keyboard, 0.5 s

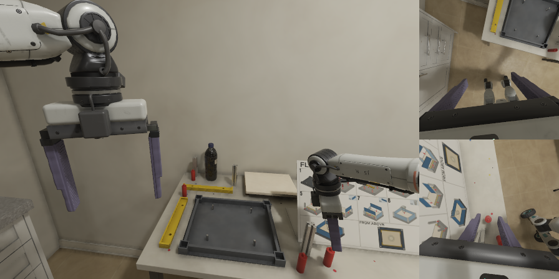R 386 477 443, 26 96 -13, -43 0 -91, 50. L -165 203 283, 0 100 0, 97 0 25, 128. Base. Head -15 19. Camera 1385, 0 33 95, 100 0 0

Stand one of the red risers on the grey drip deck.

R> d1 f4 k1 e5
